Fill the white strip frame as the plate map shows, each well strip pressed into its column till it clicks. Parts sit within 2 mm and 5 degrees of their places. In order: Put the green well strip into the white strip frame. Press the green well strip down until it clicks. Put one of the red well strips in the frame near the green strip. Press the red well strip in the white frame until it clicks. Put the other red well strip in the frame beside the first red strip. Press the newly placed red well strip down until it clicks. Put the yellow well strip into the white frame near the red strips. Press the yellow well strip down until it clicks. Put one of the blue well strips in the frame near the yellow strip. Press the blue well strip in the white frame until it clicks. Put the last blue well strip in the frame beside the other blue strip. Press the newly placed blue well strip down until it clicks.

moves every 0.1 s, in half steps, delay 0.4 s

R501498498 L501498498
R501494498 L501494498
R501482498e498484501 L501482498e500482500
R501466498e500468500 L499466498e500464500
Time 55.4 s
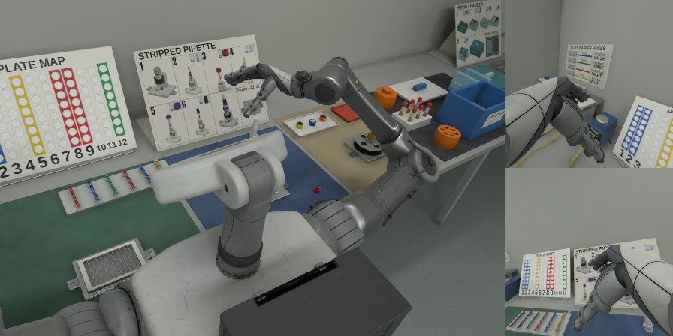C540 R503626468422560483460472587104t509490633i525612635m507613635r489613631e622653440 L367617379472562574595531509104t509510633i525388635m506387635r489387631e372616268

R501450498e498452501 L501450498e500450500
R501442498e499446502 L501442498e501448502
R499444498e497448503 L501444498e501450502
R499450498e499452502 L499450498e501452502
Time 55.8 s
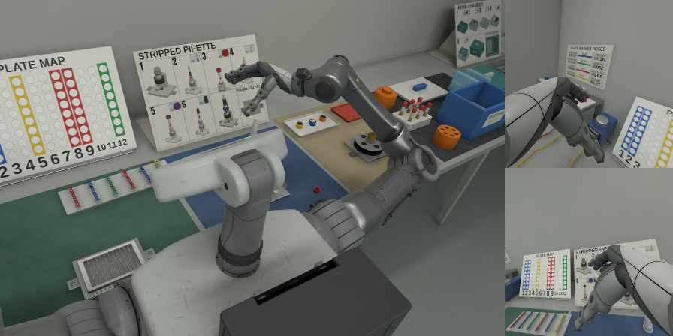C540 R503623468422560483460472587104t509490633i525612635m507613635r489613631e622652440 L367615379472562574595531509104t509510633i525388635m506387635r489387631e372615268

R502454499e500456500 L501454498e500454500
R502454499e500456500 L501454498e500454500
R501454498e500456500 L501456498e500454500
R501460498e500460500 L501460498e500454500
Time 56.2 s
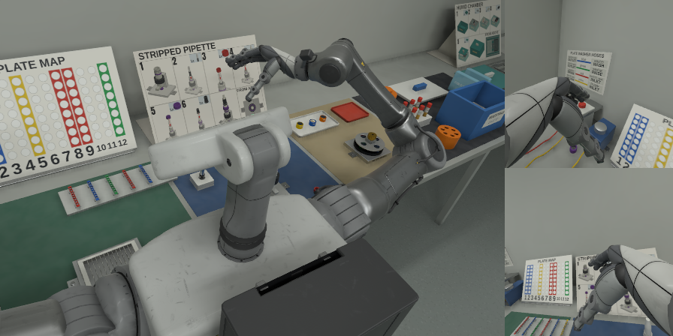C540 R503612468422560483460472587104t509490633i525612635m507613635r489613631e622642441 L367604379472562574595531509104t509510633i525388635m506387635r489387631e372605268

R501472498e501470498 L501472498e500462500
hold
hold
hold
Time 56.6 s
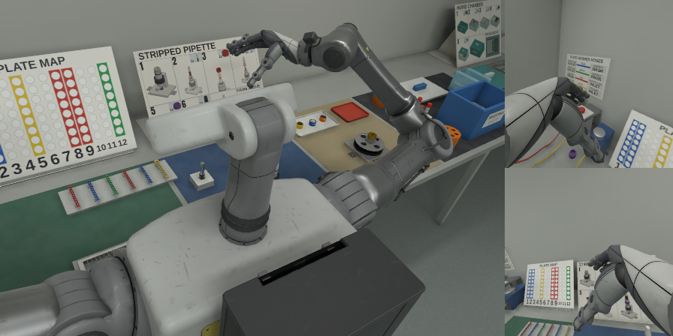C540 R503603468422560483460472587104t509490633i525612635m507613635r489613631e622632441 L367595379472562574595531509104t509510633i525388635m506387635r489387631e372595268

hold
L501496498
B499500500
B491500500
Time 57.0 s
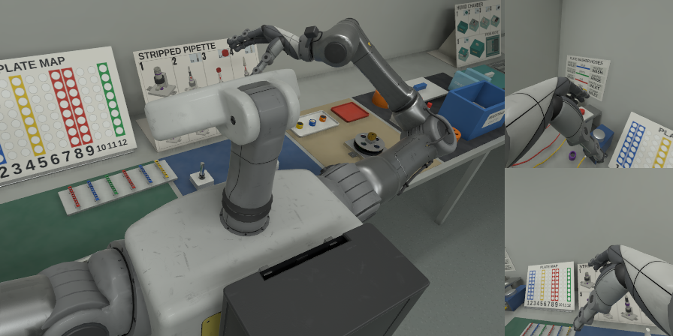C540 R503601468422560483460472587104t509490633i525612635m507613635r489613631e623629440 L367593379472562574595531509104t509510633i525388635m506387635r489387631e372591268

B477499500
B461498500
B449497500
B441497500
B438497500
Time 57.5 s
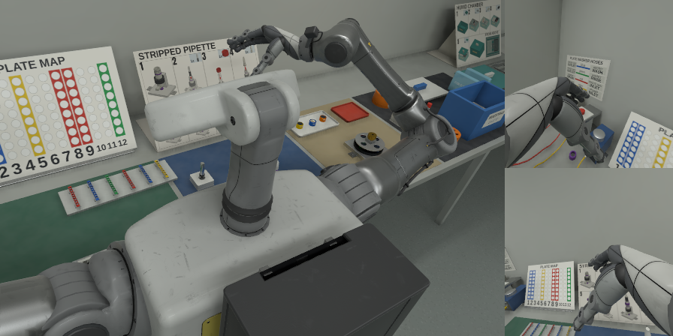C540 R504602467422560483460472587104t509490633i525612635m507613635r489613631e623628439 L368593378472562573595531509104t509510633i525388635m506387635r489387631e372591267

B441498500
B448498500
B459498500
B473498500
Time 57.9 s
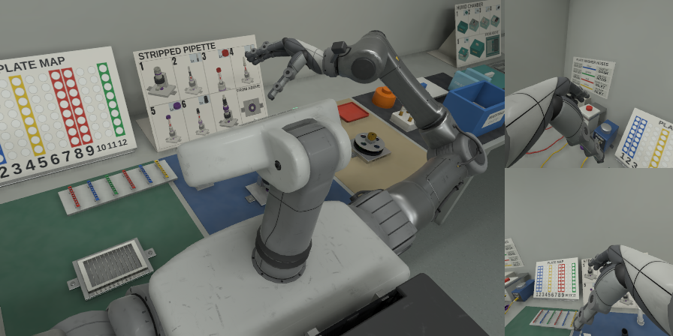C540 R516601448422560483460472587104t509490633i525612635m507613635r489613631e634628423 L381592359472562574594531509104t509510633i525388635m506387635r489387631e383591251

hold
hold
hold
hold
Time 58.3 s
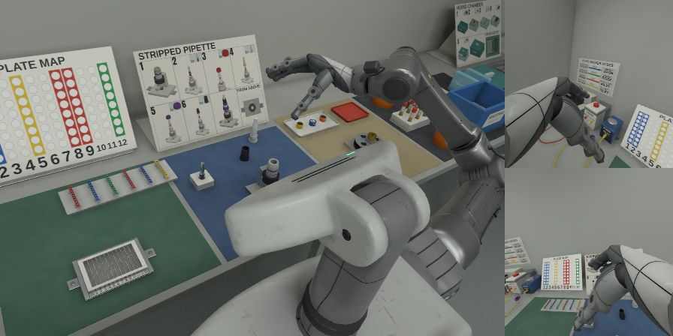C540 R527601431422560484460472587104t509490633i525612635m507613635r489613631e645628405 L391592342472562574594531509104t509510633i525388635m506387635r489387631e395591233

hold
hold
hold
hold
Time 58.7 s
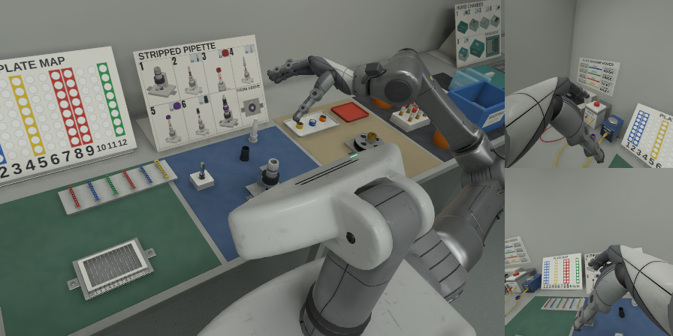C540 R527601432422560483460472587104t509490633i525612635m507613635r489613631e647628403 L391593343472562573595531509104t509510633i525388635m506387635r489387631e396591231

hold
hold
hold
Ri499500500m500498500
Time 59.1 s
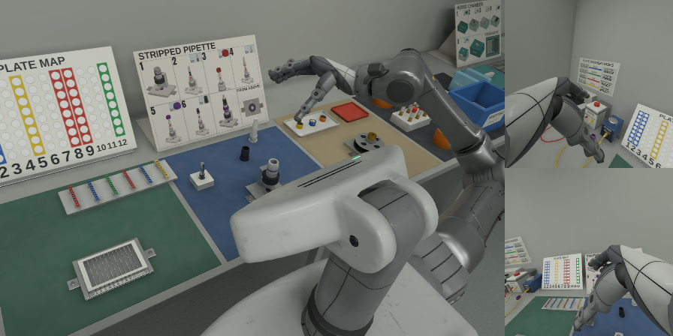C540 R528601431422560483460472587104t509490633i525612635m507613635r489613631e647628403 L392592342472562574595531509104t509510633i525388635m506387635r489387631e396591230

Ri497500500m499479498r499489501
Ri494500500m498453484r499455493
Ri493500500m500442458r500437468
Rm501458454r501446444
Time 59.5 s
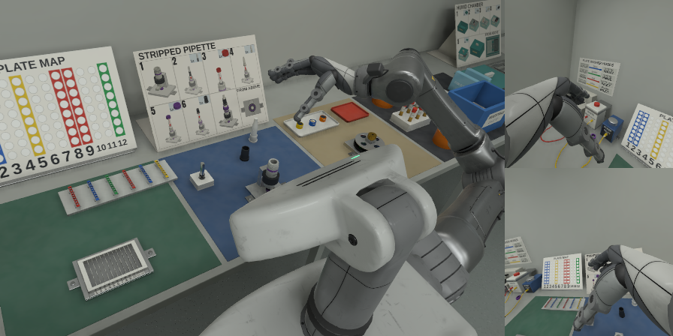C540 R528601431422560483460472587104t509490633i525612635m507613635r489613631e647628403 L392592342472562574595531509104t509510633i525388635m506387635r489387631e396591230

Rm502482467r502475450
hold
Rm500499493
Rt500502501i499500500m500500495r500501497
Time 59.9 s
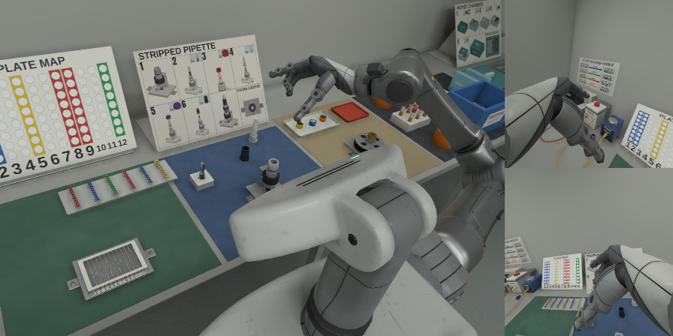C540 R528601431422560483460472587078t509490633i518612634m505556606r487556612e647628403 L392592342472562574595531509104t509510633i525388635m506387635r489387631e396591231

R496502499t501506501i499496501
R489506499t500507502i499495502m500500498
R477516498499500498500t500520504i500481504m500500497r500500497
R463524500501500496500t500499500i500499500m500501500r501500500
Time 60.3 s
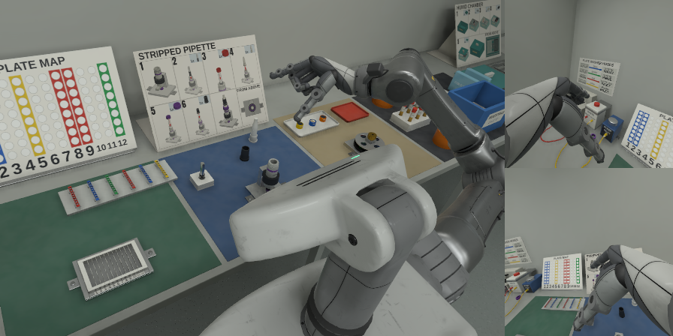C540 R528601431422560483460472587073t509490633i517610635m506547583r489543573e647628403 L392592342472562574595531509104t509510633i525388635m506387635r489387631e396591231

R447534503500500494500t499496498m500500501r500500501
R435542504500500492500t498499499i500502499m500500501r500500501
R422550503499498490500t500523501i501478502m500500497r500500497
R412558504499498488500t500498499i500502499m501500500r500499500
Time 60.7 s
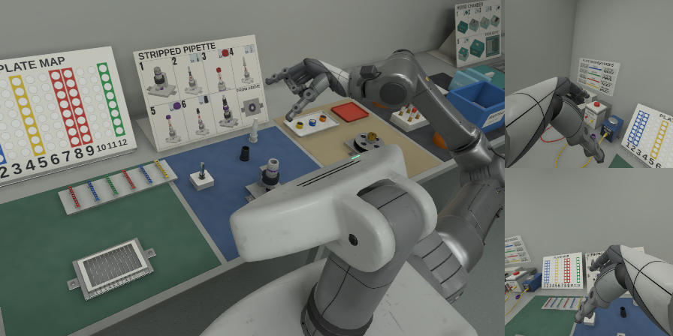C540 R524604431422561483460473587054t511503636i516598638m506547579r489544570e646628404 L392592342472562574595531509104t509510633i525388635m506387635r489387631e396591231

R408562505500500485500t499504500i500497500m500500499r500499500
R406562506499500484500t498486497i500515497m500500502r500500502
R405560504499498484500
R405560504499498484500
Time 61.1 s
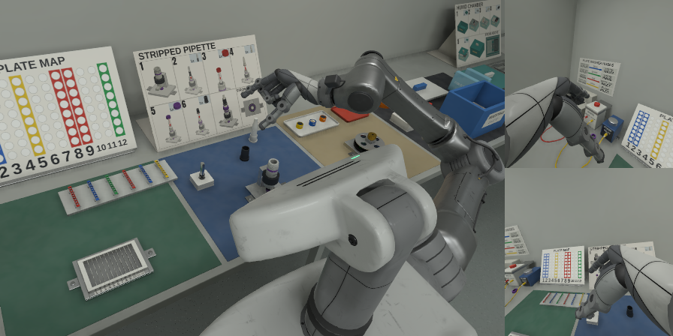C540 R510613432427565482457476587044t512509636i516591638m507547578r489544569e637626412 L392592342472562574594531509104t509510633i525388635m506387635r489387631e396591231

R406560506499500484500
R404562506499500482500t500499500e389528534
R404562504499500482500
R404562504501498483500
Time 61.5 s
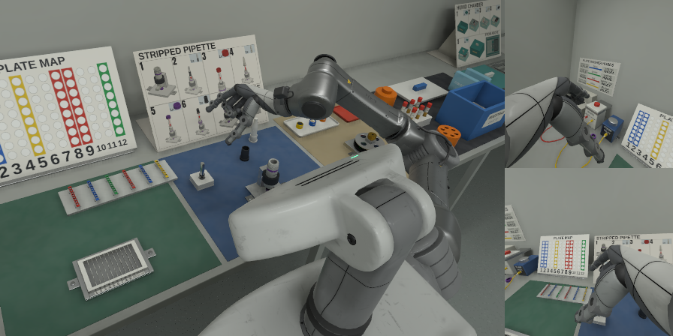C540 R491626433435573480453481586062t510498634i516605636m507547580r489543571e618630424 L392592342472562574595531509104t509510633i525388635m506387635r489387631e396591231

R406562506501498483500
R406564506499500484500
R402554505500500485500
R398540506500500485500
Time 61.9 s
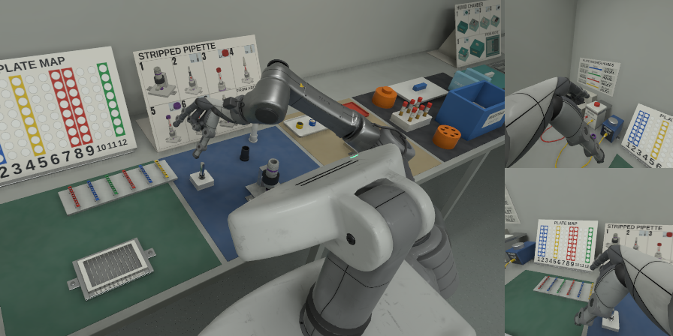C540 R471640435444580479451489586065t510496633i516606635m507547580r489543571e596635431 L392592342472562574595531509104t509510633i525388635m506387635r489387631e396591230

R393522505500500485500
R390512506501500487500
R396510507501500489500e381486476
R410514505500500492500
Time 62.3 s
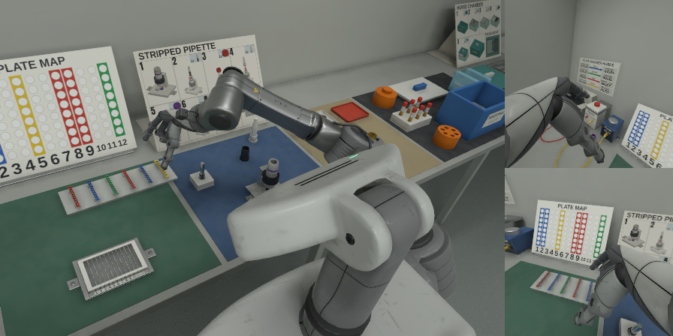C540 R451652436454586478448495585065t510496634i516606635m507547580r489543571e574636432 L392592342472562574595531509104t509510633i525388635m506387635r489387631e396591230

R438524503501500496500
R468534503
R490532501
R500524500
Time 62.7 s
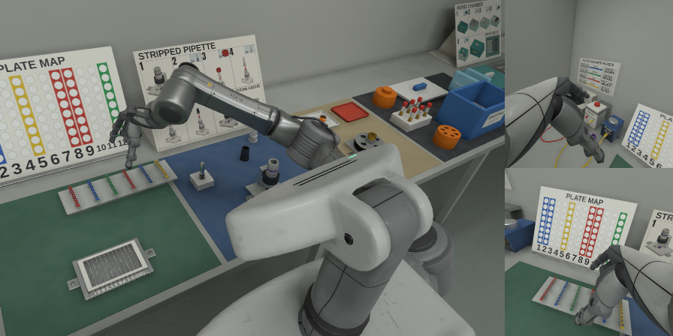C540 R430656437463590477447500585065t510496634i516606635m507547580r489543571e550633429 L391593342472562574595531509104t509510633i525388635m506387635r489387631e396591230

R502514499500500500500
hold
hold
hold
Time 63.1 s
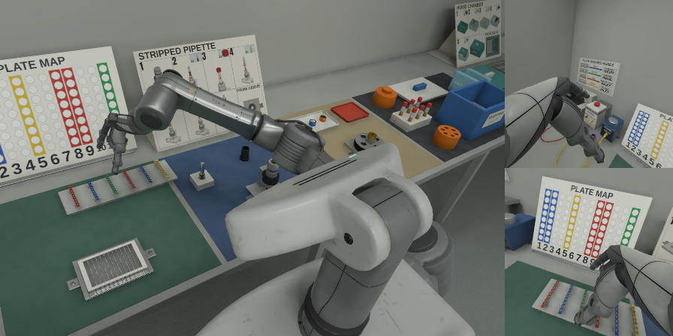C540 R423662438464591477447501585065t510496634i516606635m507547580r489543571e541634426 L392592342472562574595531509104t509510633i525388635m506387635r489387631e396591231

R504498499
hold
hold
R506498498
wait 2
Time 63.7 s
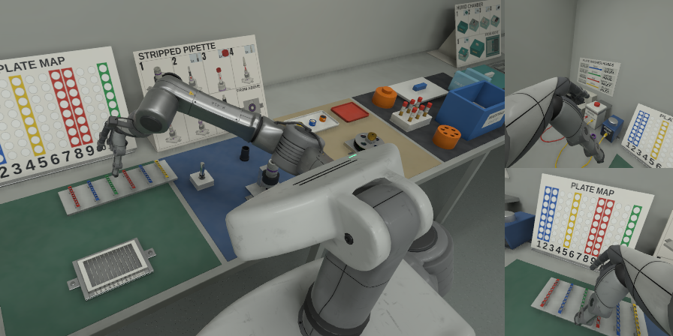C540 R423663438465591477447501585065t510496634i516606635m507547580r489543571e541635426 L392592342472562574595531509104t509510633i525388635m506387635r489387631e396591230

R504496499
hold
R504500499
R502516499
R501532498500502500500
R503546495
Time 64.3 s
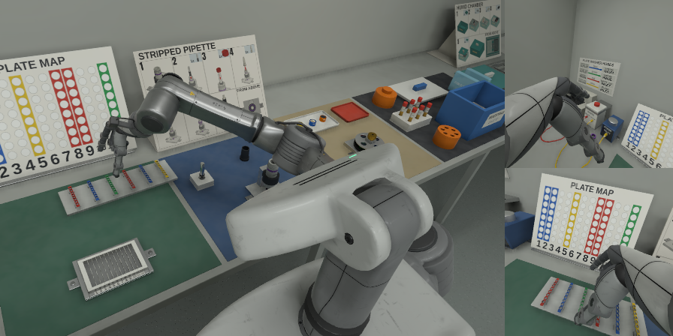C540 R424663438465591477447501585065t510496634i516606635m507547580r489543571e541635426 L392592342472562574595531509104t509510633i525388635m506387635r489387631e396591230

R503552495501504502500
R503546497
R503532497
R504520499
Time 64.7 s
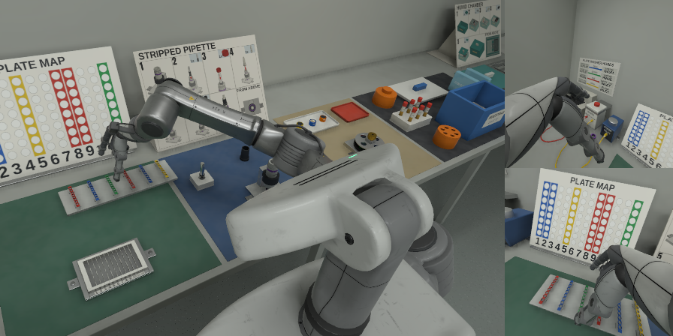C540 R423668437465591477448501585065t510496634i516606635m507547580r489543571e541637426 L392592342472562574595531509104t509510633i525388635m506387635r489387631e396591230

R502512499
R502504499
R502500499
hold
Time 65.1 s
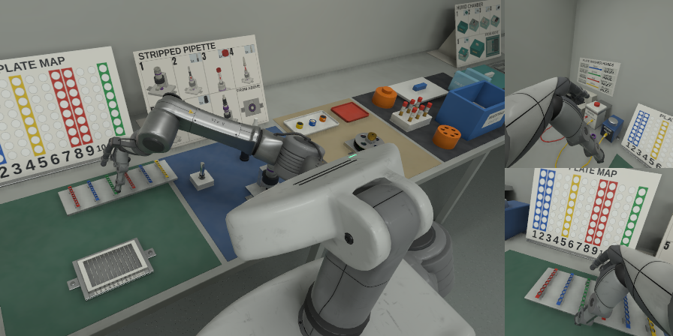C540 R424677437464591478449501586065t510496634i516606635m507547580r489543571e542641425 L392592342472562574595531509104t509510633i525388635m506387635r489387631e396591230

hold
R502500499
R502510499
R502522499e494518493
R502524499e493522491
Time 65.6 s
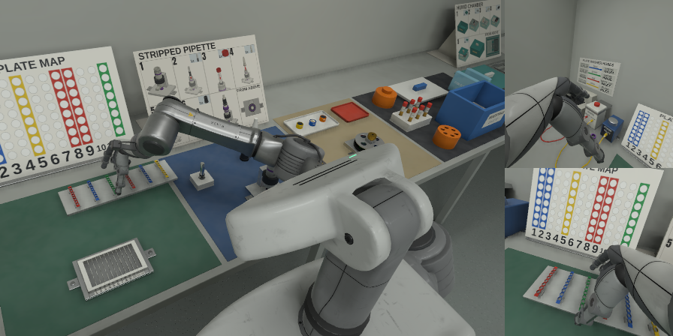C540 R424678437464591478449501586065t510496634i516606635m507547580r489543571e543642425 L392592342472562574595531509104t509510633i525388635m506387635r489387631e396591230

R502520499498500499500
R502510499
R502506499500500500500
hold
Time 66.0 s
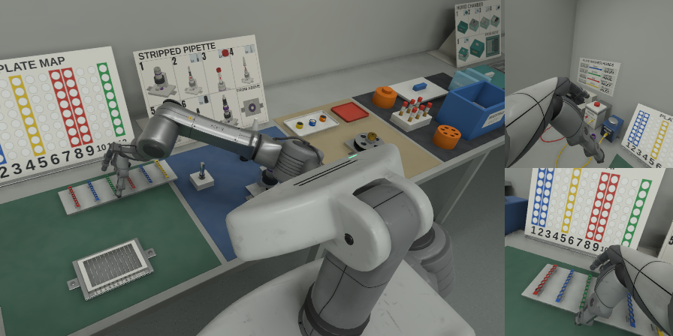C540 R423681437464591478449501586065t510496634i516606635m507547580r489543571e542644424 L392593342472562574595531509104t509510633i525388635m506387635r489387631e396591230

hold
hold
hold
hold
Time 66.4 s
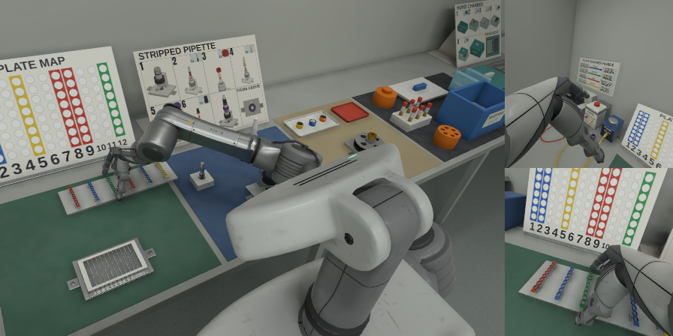C540 R423684437464591477449502586065t510496634i516606635m507547580r489543571e542646423 L392592342472562574595531509104t509510633i525388635m506387635r489387631e396591230

R501496498
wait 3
Rt501504500i500496500
Rt501508500i500492500
Rt502510500i500490500
Rt501506500i500495500
Rt500501500
Rt500505501i500495501m500500499r500500499
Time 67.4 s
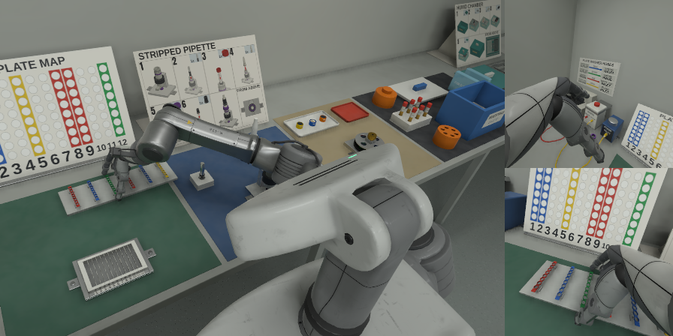C540 R423684437464591477449501586063t510497634i516605635m507547580r489543571e542646423 L392592342472562574595531509104t509510633i525388635m506387635r489387631e396591230

R502494499t500505501m500500497r500500497
R502486499t500506500i500494500m500500496
R504474499t500506500r500500497
R505460496t500506500m500500497r500501497
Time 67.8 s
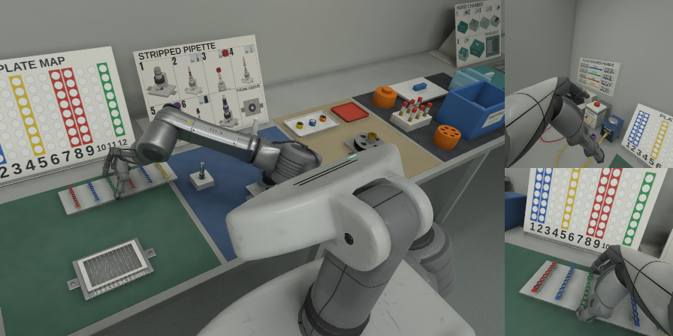C540 R423684437464591477449501586053t511503633i516598635m507547580r489543571e542646423 L392592342472562574595531509104t509510633i525388635m506387635r489387631e396591230

R512454482t500506500
R523454458
R535462434
R543472417e527502509
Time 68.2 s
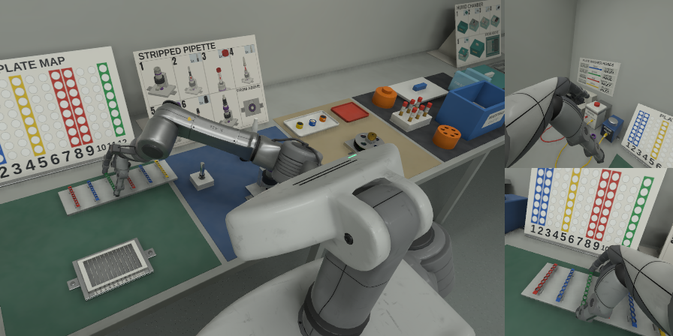C540 R423681437464591477449501586052t511504634i516597635m507547576r489544568e542645424 L392593342472562574595531509104t509510633i525388635m506387635r489387631e396591230

R549484407e524510506
R551492402500502500500e519512503
R551496400e513510501
R551498400e506510498
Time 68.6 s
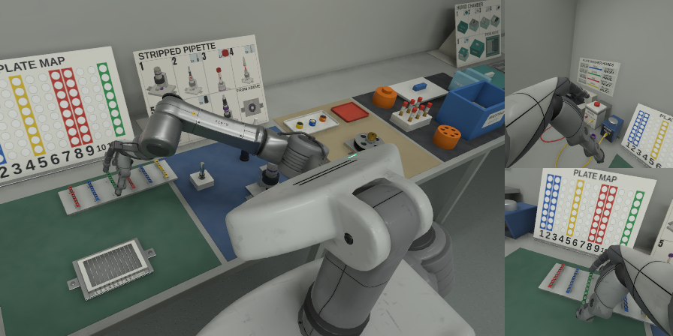C540 R428672428464591478449501586052t511504634i516597635m507547575r489544566e545641426 L392592342472562574595531509104t509510633i525388635m506387635r489387631e396591230

R549500403e499510496
R549500407e495510495
R543500417499500498500e490508494
R538500429e485510492
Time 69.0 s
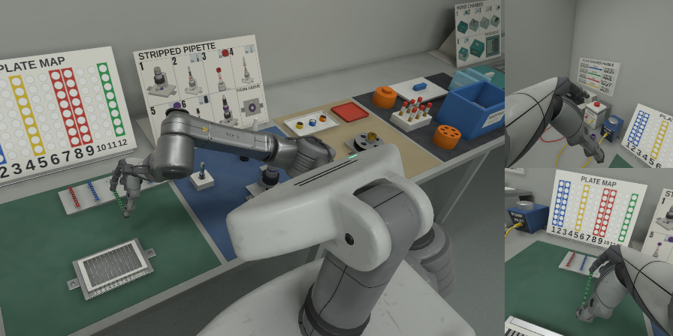C540 R438671408463590479450500587052t511504634i516597635m507547575r489544566e550643427 L392592342472562574595531509104t509510633i525388635m506387635r489387631e396591230

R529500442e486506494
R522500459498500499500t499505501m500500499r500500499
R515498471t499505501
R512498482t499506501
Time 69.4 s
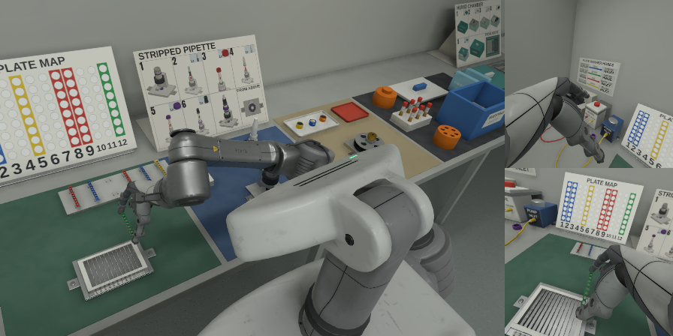C540 R447671391463590479451500587052t511504634i516597635m507547575r489544566e550645426 L392592342472562574595531509104t509510633i525388635m506387635r489387631e396591230

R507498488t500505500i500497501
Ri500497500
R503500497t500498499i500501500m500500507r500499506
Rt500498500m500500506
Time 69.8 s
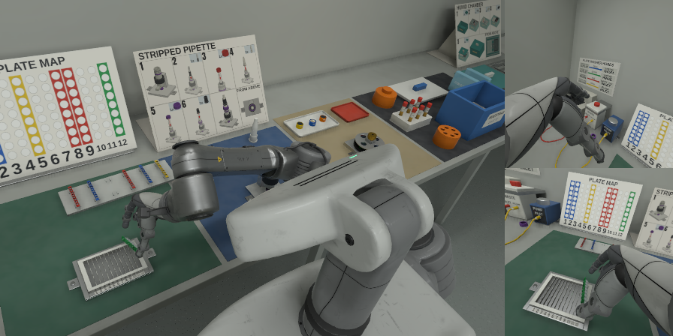C540 R451671383463591479451501587046t512508634i516593635m507547574r489544565e548646425 L392592342472562574595531509104t509510633i525388635m506387635r489387631e396591231

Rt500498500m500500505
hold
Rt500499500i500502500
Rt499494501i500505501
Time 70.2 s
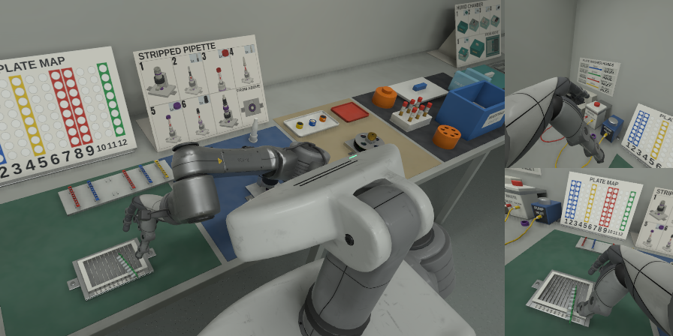C540 R451671382464591478451501587043t512510634i516591636m507547577r489544568e547646425 L392592342472562574595531509104t509510633i525388635m506387635r489387631e396591231

Rt498488500i500514500
Rt498488500i500515499
Rt498489499i500509499
Rt499493498i500504499
Rt499495499i500503499
Ri500503499
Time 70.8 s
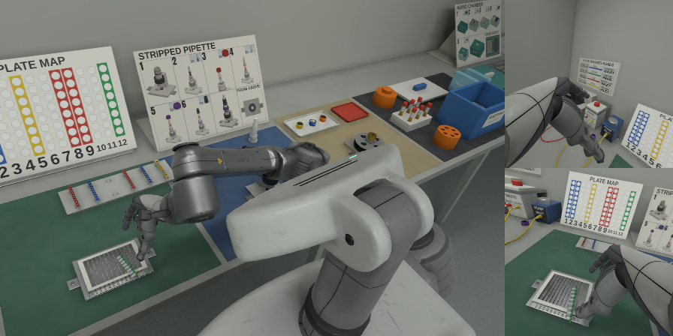C540 R451671382464591478451501587055t511502635i516600636m507547580r489543571e547646425 L392592342472562574595531509104t509510633i525388635m506387635r489387631e396591231

hold
hold
Re499490502
Re500450515
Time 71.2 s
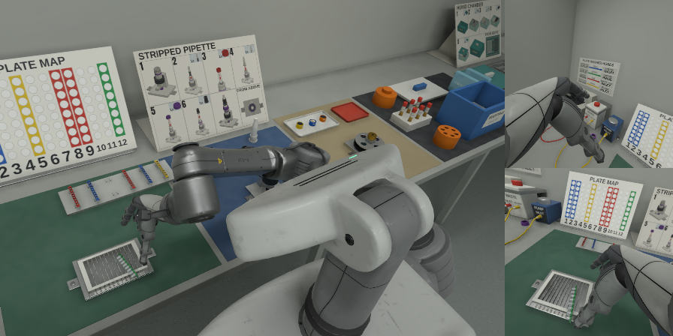C540 R451671382464591478451501587071t509491633i516610635m507547580r489543571e547646425 L392592342472562574595531509104t509510633i525388635m506387635r489387631e396591231

Re498408523
Re496386522
Re491382513
Re487378506
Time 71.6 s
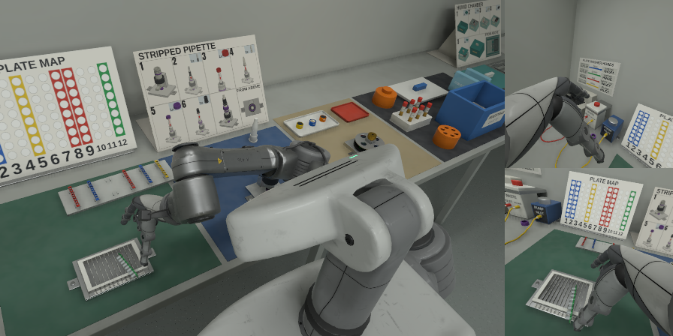C540 R451671382464591478451501587074t509489633i516612634m507547580r489543571e547645426 L392593342472562574595531509104t509510633i525388635m506387635r489387631e396591231

Re484380496
Re482384488
Re480384481
Re475388472
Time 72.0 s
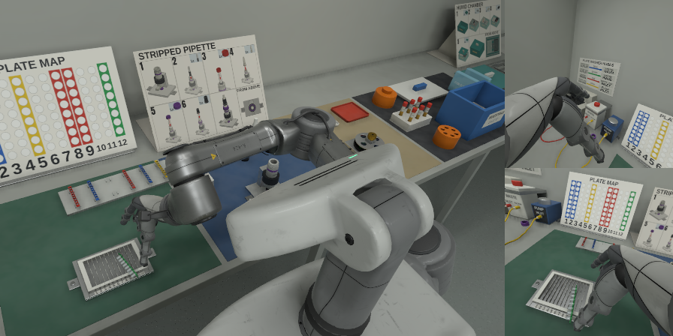C540 R451671382463591479451501587074t509489633i516612634m507547580r489543571e546624429 L392592342472562574595531509104t509510633i525388635m506387635r489387631e396591230

Re470390461
Re465392452
Rt501506501i500492501e472418458
R501496498501496498500t501509501i500489501
